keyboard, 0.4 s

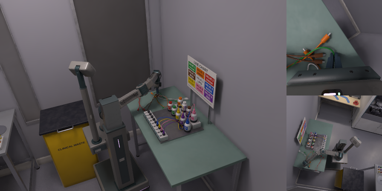R 43 1283 2112, 0 100 0, 21 0 98, 3. Base. Camera 1295, -4 53 85, 100 9 0

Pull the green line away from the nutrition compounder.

> z25
